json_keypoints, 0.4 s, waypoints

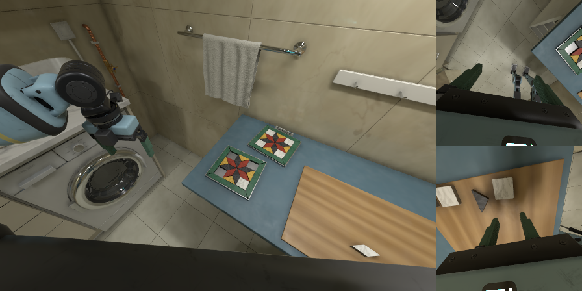R 157 -648 845, 0 -1 -100, -90 44 0, 45. L 432 287 1010, 0 0 -100, 0 -100 0, 110. Base. Camera 172 5 1353, 66 4 -75, 7 -100 0
{"right": {"points": [156.9, -647.9, 965.4, 186.2, -662.8, 845.6, 128.3, -634.2, 845.3]}, "left": {"points": [432.1, 286.6, 1130.2, 432.0, 221.5, 1010.3, 432.0, 351.5, 1010.2]}, "base": [0.0, 0.0, 0.000]}

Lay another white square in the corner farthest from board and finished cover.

{"right": {"points": [131.3, -696.6, 957.0, 158.5, -715.6, 837.2, 104.7, -679.9, 836.8]}, "left": {"points": [432.0, 286.4, 1130.6, 432.0, 221.4, 1010.6, 432.0, 351.4, 1010.6]}, "base": [-0.2, -0.1, 0.000]}
